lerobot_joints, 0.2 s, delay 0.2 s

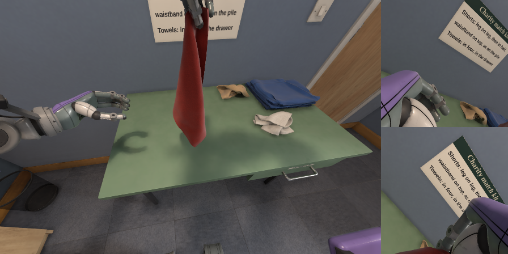R joints 155 24 -82 106 77 -111 67, 485 -68 1202, 14 -34 -93, 99 1 14, 0, tips 13 37 125, 23 48 125, 4 50 126, -13 47 122. L joints 43 62 -11 124 92 -36 54, 482 135 1011, 1 -94 -34, -100 -1 0, 45, tips 15 -16 125, 21 -77 125, 4 -77 125, -12 -77 121. Torso joints 369. Base. Head -9 49. Camera 182 -12 1245, 65 -10 -75, -15 -99 0
{"right_j1.pos": 155.3, "right_j2.pos": 24.4, "right_j3.pos": -82.1, "right_j4.pos": 106.0, "right_j5.pos": 77.0, "right_j6.pos": -110.8, "right_j7.pos": 67.0, "right_grip.pos": 0, "right_thumb_x.pos": 13.1, "right_thumb_y.pos": 37.1, "right_thumb_z.pos": 125.2, "right_index_x.pos": 23.0, "right_index_y.pos": 48.2, "right_index_z.pos": 125.0, "right_middle_x.pos": 3.9, "right_middle_y.pos": 50.0, "right_middle_z.pos": 126.4, "right_ring_x.pos": -12.7, "right_ring_y.pos": 46.9, "right_ring_z.pos": 121.7, "left_j1.pos": 42.6, "left_j2.pos": 62.2, "left_j3.pos": -10.6, "left_j4.pos": 124.4, "left_j5.pos": 92.1, "left_j6.pos": -35.7, "left_j7.pos": 54.2, "left_grip.pos": 47, "left_thumb_x.pos": 15.0, "left_thumb_y.pos": -16.3, "left_thumb_z.pos": 124.5, "left_index_x.pos": 21.2, "left_index_y.pos": -77.0, "left_index_z.pos": 125.1, "left_middle_x.pos": 3.7, "left_middle_y.pos": -76.5, "left_middle_z.pos": 124.9, "left_ring_x.pos": -12.3, "left_ring_y.pos": -77.0, "left_ring_z.pos": 121.4, "t1.pos": 368.7, "forward.pos": 0.0, "left.pos": 0.0, "turn_left.pos": 0.0, "pan.pos": -8.7, "tilt.pos": 48.7}

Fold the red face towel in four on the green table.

{"right_j1.pos": 155.4, "right_j2.pos": 24.4, "right_j3.pos": -82.1, "right_j4.pos": 106.0, "right_j5.pos": 77.0, "right_j6.pos": -110.8, "right_j7.pos": 67.0, "right_grip.pos": 0, "right_thumb_x.pos": 16.7, "right_thumb_y.pos": 58.4, "right_thumb_z.pos": 117.7, "right_index_x.pos": 20.1, "right_index_y.pos": 36.9, "right_index_z.pos": 120.8, "right_middle_x.pos": 4.6, "right_middle_y.pos": 43.0, "right_middle_z.pos": 122.8, "right_ring_x.pos": -12.7, "right_ring_y.pos": 46.8, "right_ring_z.pos": 121.7, "left_j1.pos": 42.6, "left_j2.pos": 62.3, "left_j3.pos": -10.5, "left_j4.pos": 124.4, "left_j5.pos": 92.1, "left_j6.pos": -35.7, "left_j7.pos": 54.2, "left_grip.pos": 47, "left_thumb_x.pos": 14.9, "left_thumb_y.pos": -16.4, "left_thumb_z.pos": 124.5, "left_index_x.pos": 21.3, "left_index_y.pos": -76.9, "left_index_z.pos": 125.1, "left_middle_x.pos": 3.6, "left_middle_y.pos": -76.4, "left_middle_z.pos": 124.9, "left_ring_x.pos": -12.2, "left_ring_y.pos": -77.1, "left_ring_z.pos": 121.4, "t1.pos": 368.7, "forward.pos": 0.0, "left.pos": -0.2, "turn_left.pos": 0.0, "pan.pos": -8.7, "tilt.pos": 48.7}
